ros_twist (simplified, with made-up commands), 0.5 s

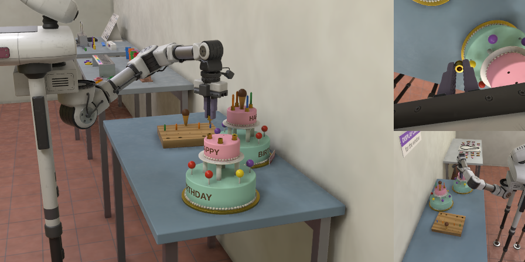R 672 -198 241, -1 1 -100, 56 -83 -1, 14. Base. Camera 147 -1759 709, 28 91 -30, 96 -29 0

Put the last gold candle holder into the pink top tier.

twist: {linear: {x: 0.011, y: -0.189, z: 0.020}, angular: {x: 0.00, y: 0.00, z: 0.00}}
gripper: {position: 0.008}
cmd_vel: {linear: {x: 0.000, y: 0.000}, angular: {z: 0.000}}
